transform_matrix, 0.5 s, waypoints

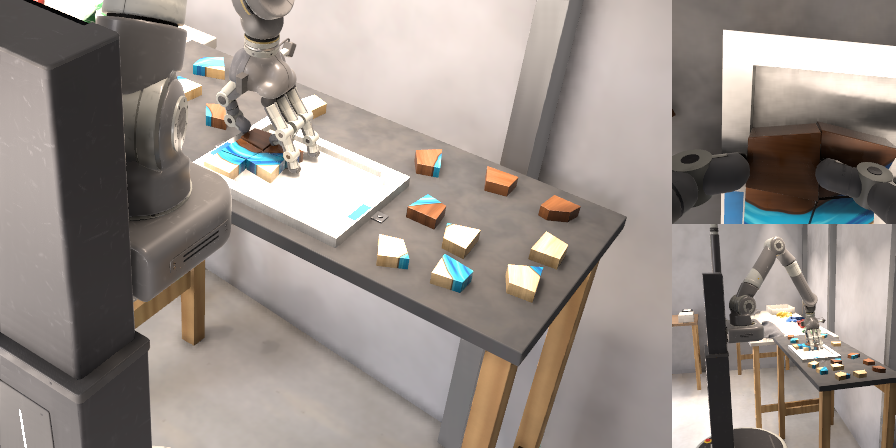R 509 127 35, 5 1 -100, 3 -100 -1, 45, tips 0 -36 158, 30 95 176, 0 32 160, -30 95 177. Base. Camera -679 -729 926, 70 40 -59, 55 -83 9
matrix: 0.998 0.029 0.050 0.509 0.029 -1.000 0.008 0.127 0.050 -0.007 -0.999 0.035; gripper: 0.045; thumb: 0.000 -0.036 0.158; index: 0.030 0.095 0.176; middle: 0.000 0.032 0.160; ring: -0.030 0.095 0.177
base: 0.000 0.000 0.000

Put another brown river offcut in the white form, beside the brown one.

matrix: 0.996 0.073 0.050 0.512 0.072 -0.997 0.010 0.133 0.050 -0.007 -0.999 0.050; gripper: 0.047; index: 0.030 0.111 0.168; middle: 0.000 0.035 0.160; ring: -0.030 0.111 0.168
